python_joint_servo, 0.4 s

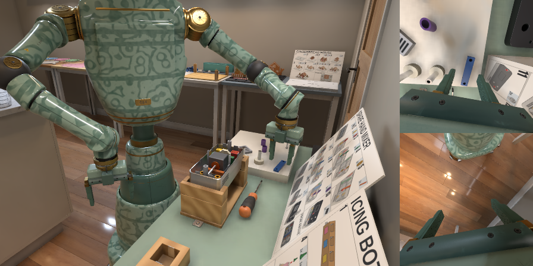R joints 71 25 -119 88 -131 62 -120, 386 -140 774, 0 0 -100, 0 100 0, 110. L joints 32 49 -34 80 87 -103 -8, 449 427 863, 0 0 -100, 80 60 0, 51. Torso joints 412. Base. Camera 1118 -67 1283, -88 27 -38, 29 96 0
right.servo_j([1.241, 0.437, -2.079, 1.535, -2.286, 1.077, -2.093])
right.gripper.move(0.110)
left.servo_j([0.550, 0.863, -0.586, 1.397, 1.525, -1.793, -0.139])
left.gripper.move(0.051)
torso.move(0.412)
base.move(0.000, 0.000, 0.000)

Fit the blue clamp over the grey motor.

left.servo_j([0.548, 0.851, -0.588, 1.378, 1.505, -1.774, -0.157])
left.gripper.move(0.030)
